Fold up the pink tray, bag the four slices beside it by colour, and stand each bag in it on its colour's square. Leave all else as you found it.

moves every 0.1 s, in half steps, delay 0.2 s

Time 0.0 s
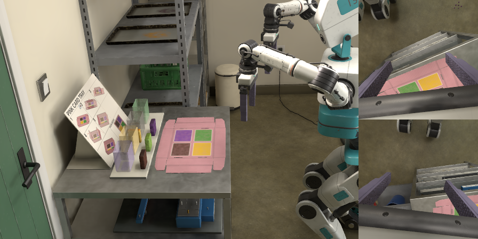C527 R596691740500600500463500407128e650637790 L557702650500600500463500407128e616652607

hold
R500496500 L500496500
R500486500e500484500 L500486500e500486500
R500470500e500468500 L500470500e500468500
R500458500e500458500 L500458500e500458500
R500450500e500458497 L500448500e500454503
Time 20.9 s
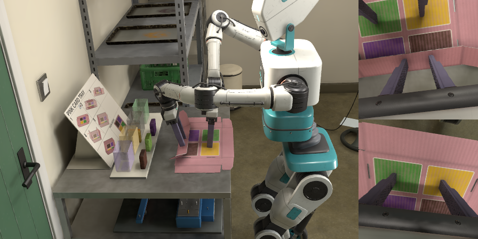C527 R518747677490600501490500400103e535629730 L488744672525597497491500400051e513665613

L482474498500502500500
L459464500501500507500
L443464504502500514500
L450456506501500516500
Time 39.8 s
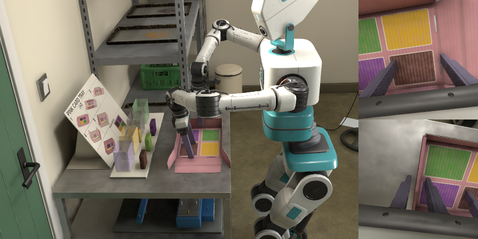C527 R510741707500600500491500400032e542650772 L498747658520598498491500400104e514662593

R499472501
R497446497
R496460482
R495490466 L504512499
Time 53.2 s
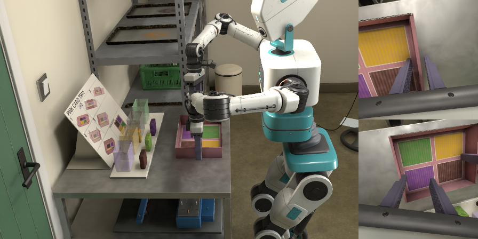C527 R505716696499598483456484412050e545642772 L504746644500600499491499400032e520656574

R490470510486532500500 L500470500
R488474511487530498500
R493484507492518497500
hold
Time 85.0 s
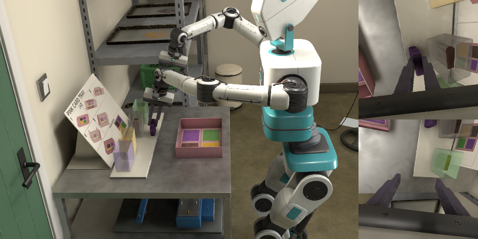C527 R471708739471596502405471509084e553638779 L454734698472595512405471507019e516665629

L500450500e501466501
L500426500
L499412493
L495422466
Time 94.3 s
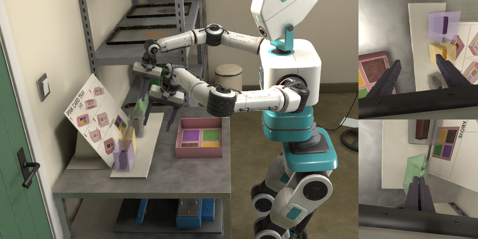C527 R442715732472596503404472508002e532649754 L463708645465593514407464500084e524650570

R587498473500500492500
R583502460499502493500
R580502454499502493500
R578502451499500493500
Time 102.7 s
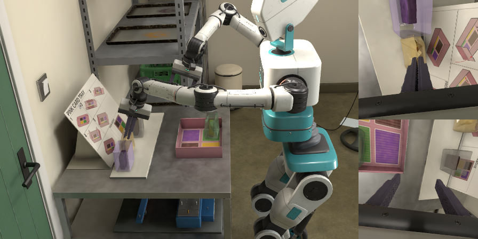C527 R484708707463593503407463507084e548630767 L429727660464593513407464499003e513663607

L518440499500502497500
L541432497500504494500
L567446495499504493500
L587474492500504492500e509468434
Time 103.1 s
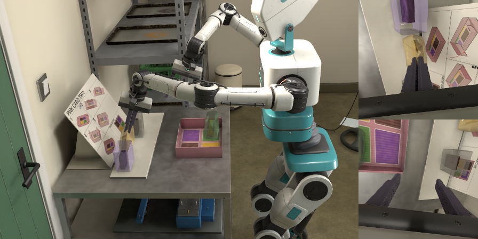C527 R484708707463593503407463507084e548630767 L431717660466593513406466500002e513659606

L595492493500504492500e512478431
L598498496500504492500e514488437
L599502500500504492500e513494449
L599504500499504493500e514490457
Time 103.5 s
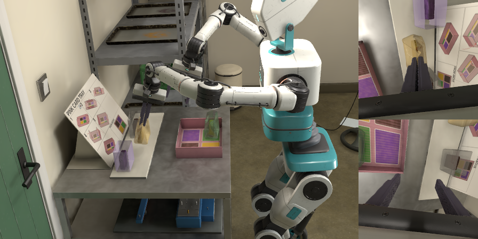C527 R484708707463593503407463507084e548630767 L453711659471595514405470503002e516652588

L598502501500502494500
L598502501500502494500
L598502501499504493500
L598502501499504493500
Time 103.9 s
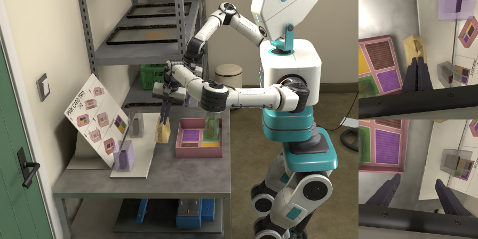C527 R484708707463593503407463507084e548630767 L471712659474595515404473505002e519650581

L598504501500502494500e510488482
L598504501500502494500e510486485
L598502501499502493500e507490487
L598502501499502493500e504492493
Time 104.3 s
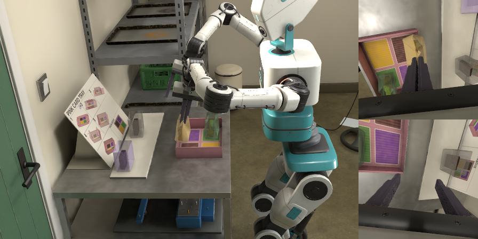C527 R484708707463593503407463507084e548630767 L493712659477596515403476507002e521649576

L596502500500504494500e504490499
L591502500500504494500e503490500
L555500500
L518500502
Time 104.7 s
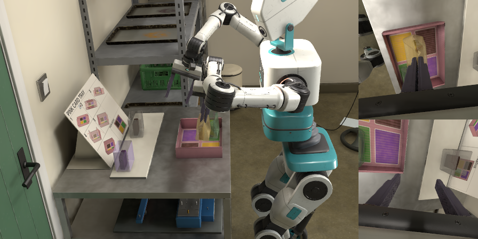C527 R484708707463593503407463507084e548630767 L514712659481597515403479509002e523646574

L501500501500500497500
hold
hold
L500530500
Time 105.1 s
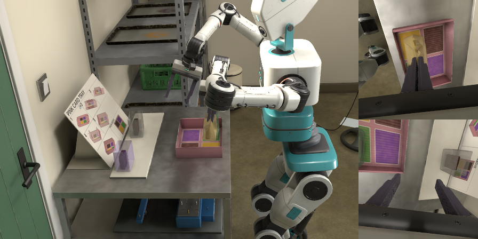C527 R484708707463593503407463507084e548630767 L518712659482597515402481509002e523646574

L500562500
L500570500
L501558501
L500544500
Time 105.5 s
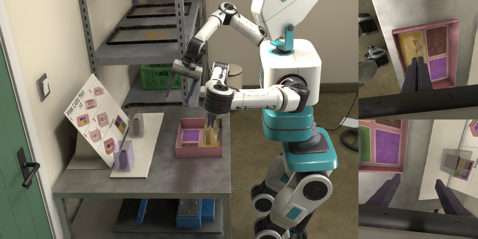C527 R484708707463593503407463507084e548630767 L518723659483597515402481509002e521651575

L500530500500500500540
L500518500500500500540
L500508500500500500540
L501504499500500500540
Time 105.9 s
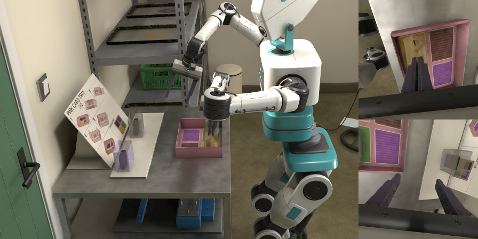C527 R484708707463593503407463507084e548630767 L518730659483597515402481509002e520655575

L500502500500500500540
L500500500500500500530
hold
hold
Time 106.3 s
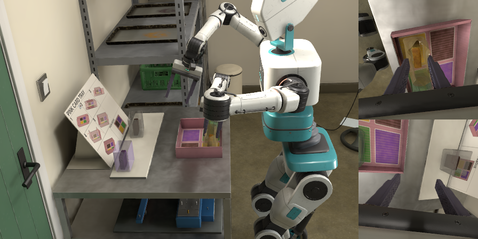C527 R484708707463593503407463507084e548630767 L518731659483597515402481509055e520656575

hold
hold
hold
R461500493 L500476500e504480499
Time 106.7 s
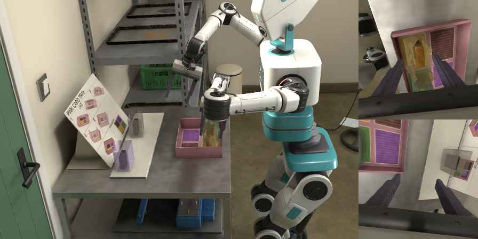C527 R484708707463593503407463507084e548630767 L518730659483597515402481509072e520655575

R423500488 L500450500
R408500488 L494430497
R408500488 L487420493
R408500488500500503500 L465436475497500503500
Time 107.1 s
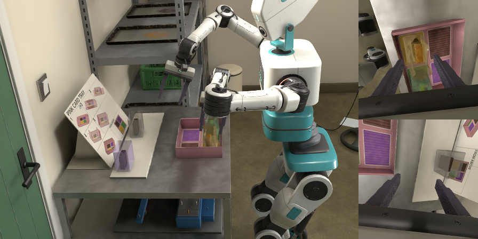C527 R473708705464593503407463507084e544631763 L518723659483597515402481509072e521652575

R408500488 L443462455496500504503
R407504486 L429482443496498504500
R408512485 L424490440496498504505
R413524486 L422496441494500506500e519504468
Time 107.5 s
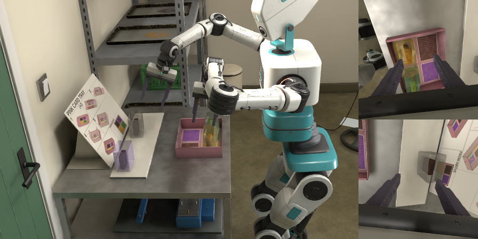C527 R453708703463593503407463508084e535637752 L509711652481597513403479509072e525647569

R420530491 L422496441496500507500
R451520494 L425494441496498507500
R483508497 L425496441494498506503
L425496441494500506500
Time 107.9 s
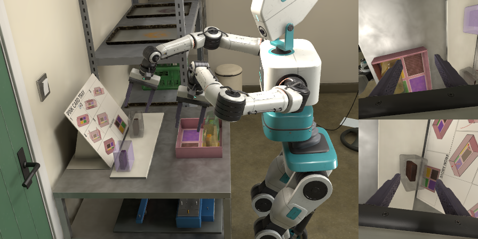C527 R436713700464593503407464508084e527648735 L492710639477597510403476510077e529649561

L425496441496500507500
L424496440496498507500
R499498499 L422494441494498506504e503498497
L424494443494498506500e501498499
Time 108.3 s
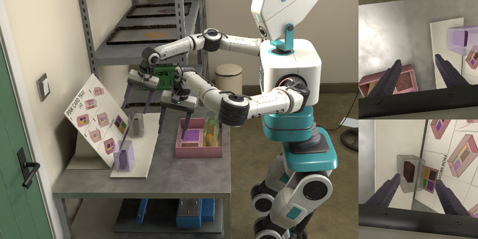C527 R435714700463593503408463507084e527649733 L474709624473596506404472510080e532652557

L431494447496500507500e499500501
L457498466497500506500
L483498488
hold
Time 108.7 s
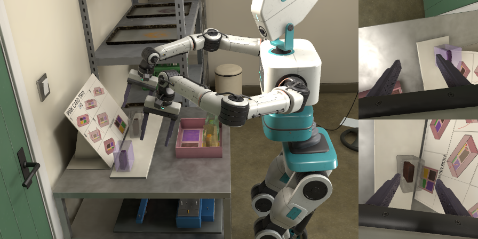C527 R435713700463593503408462507084e527649733 L460708614470595503405470511084e532651557

hold
hold
hold
R500528500500494500500
R500554497500488500500
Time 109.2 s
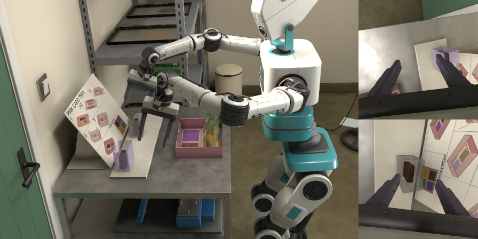C527 R435713700463593503408462507084e527649733 L460708614469595503405469511084e532651557

R499560499500490500500 L500500500
R499548499500496500460
R500530500500500500460
R500514500500500500460
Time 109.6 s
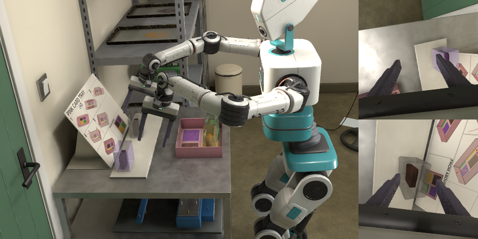C527 R435722700462593501407462502084e526653734 L460708614469595503405469511084e532651557

hold
R501500501500500500460
R500500500500500500490
R500500500500500500490
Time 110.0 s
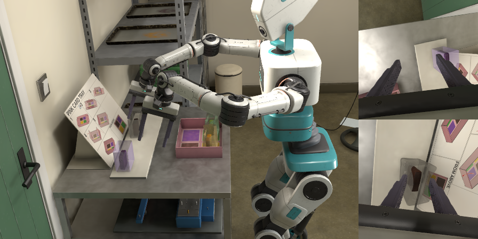C527 R435726699463593501407463502044e526656734 L460708614469595503406469511084e532651557

R500500500500500500490
R500500500500500500490
hold
R500500500500500500493
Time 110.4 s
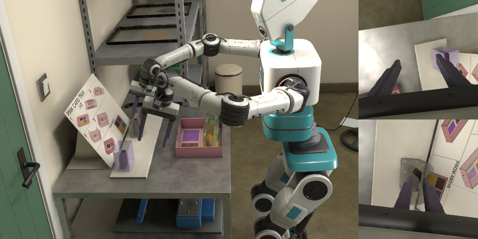C527 R435726700463593501407463502014e526656735 L460708614469595503405469510084e532651557

R500500500500500500493
hold
hold
R500496500
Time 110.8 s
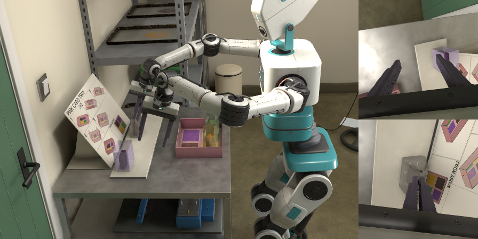C527 R435726700463593501407463502004e526656735 L460708614469595503405469511084e532651557

R500482500
R503464500
R518442499499502499500
R537432495499502496495e514446520
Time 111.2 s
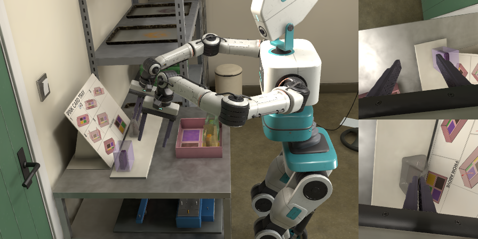C527 R435725700463593501407463502004e526655735 L460708614469595503405469511084e532651557

R560448493500502492500
R580472488500504492500
R586490477500504492500
R584498467499502490500
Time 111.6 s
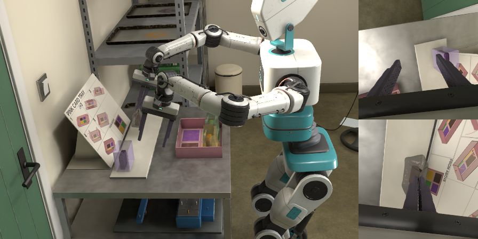C527 R442713699465594501406465503004e529645739 L460708614469595503405469511084e532651557

R579502453500502492500
R571502444499502493500
R570502440499502493500
R570502440499502493500
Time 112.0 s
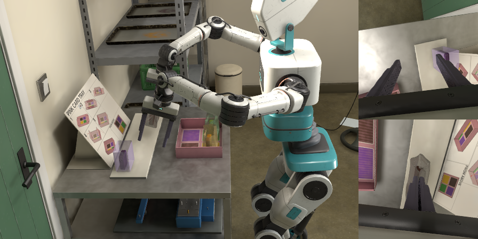C527 R461712692470595502405470505002e532638745 L460708614469595503405469511084e532651557

R570502440500502494500e504478472
R568500438500502494500
R568502438500502494500
R570502440499502493500
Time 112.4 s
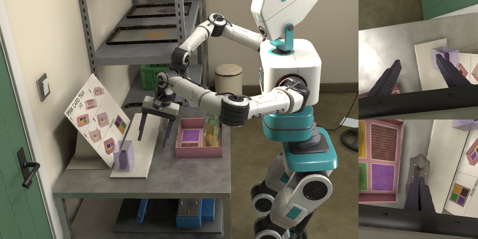C527 R476712679474597502404474507002e533634740 L460708614469595503405469511084e532651557

R568502441
R564500445499502496500
R540500467
R513500488
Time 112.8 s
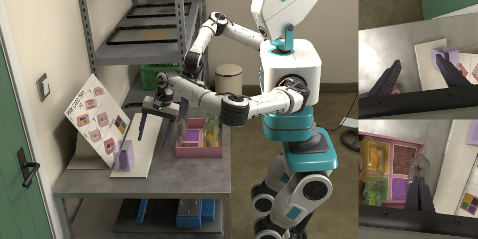C527 R493712664478597502403478508002e533630730 L460708614469595503405469511084e532651557

hold
hold
R500530500
R500560500
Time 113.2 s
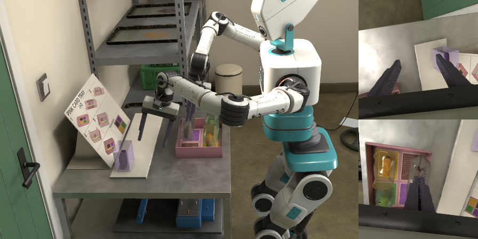C527 R496712661479598502403479509002e533630729 L460708614469595503405469511084e532651557

R500570500
R500560500e490522490
R500544500e495514491
R500528500500500500540
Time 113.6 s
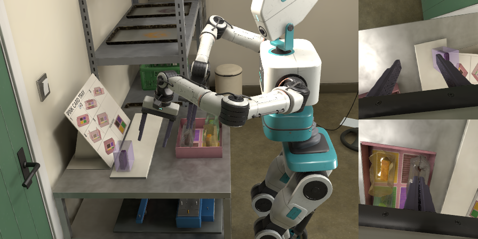C527 R496723661479598502403479509002e531635729 L460708614469595503405469511084e532651557

R500518500499500499540
R500510500499500499540
R501508501500500500540
R500502500500500500540
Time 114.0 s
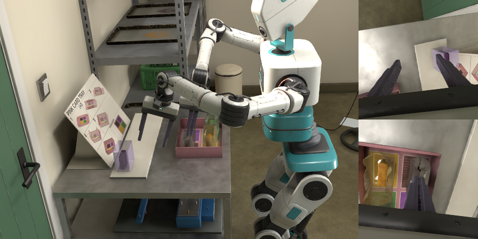C527 R496729661479598502403479509004e530637727 L460708614469595503406469510084e532652557

R500500500500500500530
hold
hold
hold
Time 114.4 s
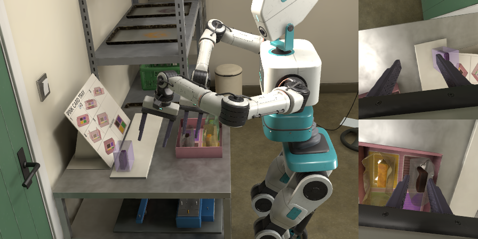C527 R496731661479598501403479509054e530638727 L460708614469595503405469511084e532652557

hold
hold
hold
hold
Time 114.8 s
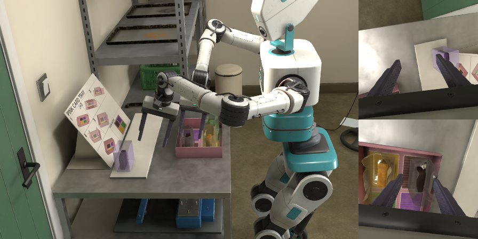C527 R496731661479598501403479509072e530638727 L460708614469595503405469511084e532652557

hold
R500476500 L468500519
R501450501 L435500536
R501424507 L424500547
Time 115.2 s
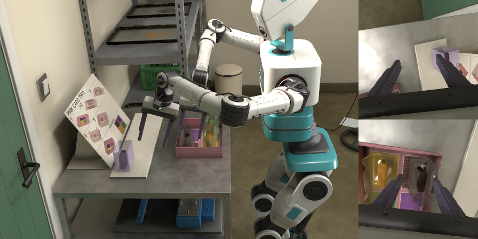C527 R496730661479598501403479509072e530638727 L460708614469595503405469511084e532652557

R502414520 L422502546
R507434551 L424506545e458498587
R512466582 L425514543
R513486601 L425522543
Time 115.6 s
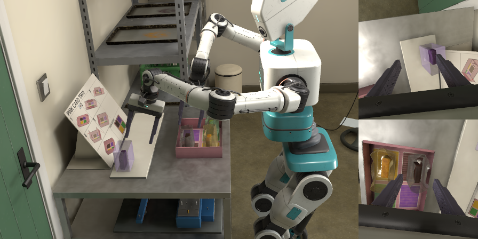C527 R496716663479598501403479509072e533631731 L445708622470595503405470510084e522652572

R514494605501500499500e534492591 L432530539
R514496605e540494589 L458522523
R514494602
R516496604
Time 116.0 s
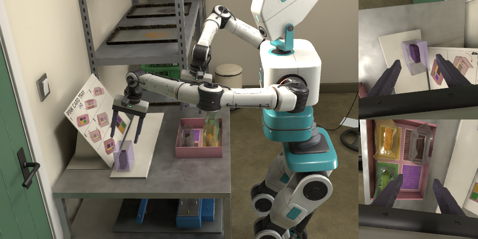C527 R499711686479598501403479509072e542628756 L428713632470595503405470511084e514655596

R514496605
R514496605 L497500500
R514496605e564518574
R513494604
